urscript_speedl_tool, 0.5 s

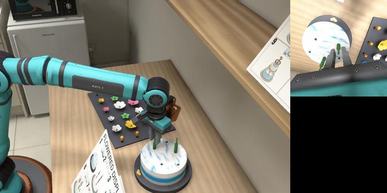R 49 837 821, 0 100 0, -72 0 70, 20. Camera 982, 1 61 79, 100 -1 0

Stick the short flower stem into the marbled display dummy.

speedl(in_tool([-0.099, 0.110, -0.094, 0.00, 0.00, -0.28]), a=5)
rq_move(181)
